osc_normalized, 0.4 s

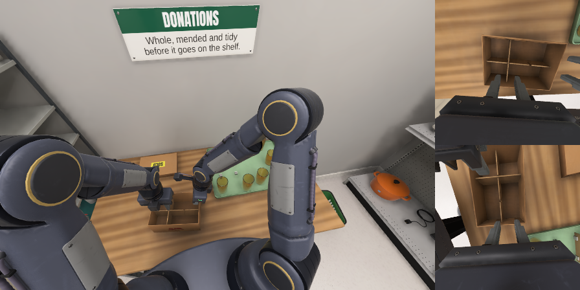R 357 -11 148, 6 23 -97, 98 -21 0, 30. L 350 125 155, 0 0 -100, -22 -98 0, 30. Base. Head -15 47. Camera 48 -21 800, 65 -18 -74, -26 -96 0

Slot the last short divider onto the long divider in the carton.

[0.430, -0.413, -0.023, -0.110, 0.010, 0.069, 0.45, 0.112, 0.000, 0.224, 0.000, 0.000, 0.000, 0.46, 0.000, 0.000, 0.000, 0.000, 0.000]
